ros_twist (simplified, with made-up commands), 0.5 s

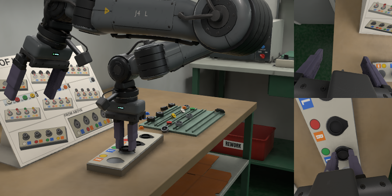R 240 51 44, 0 0 -100, -100 -6 0, 27. L 326 294 228, 42 11 -90, -12 -98 -18, 94. Base. Camera -308 916 430, 47 -85 -24, -87 -49 0

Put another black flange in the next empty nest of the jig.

right_twist: {linear: {x: 0.000, y: 0.000, z: -0.017}, angular: {x: 0.00, y: 0.00, z: 0.00}}
right_gripper: {position: 0.000}
left_twist: {linear: {x: 0.000, y: 0.000, z: 0.000}, angular: {x: 0.00, y: 0.00, z: 0.00}}
left_gripper: {position: 0.094}
cmd_vel: {linear: {x: 0.000, y: 0.000}, angular: {z: 0.000}}
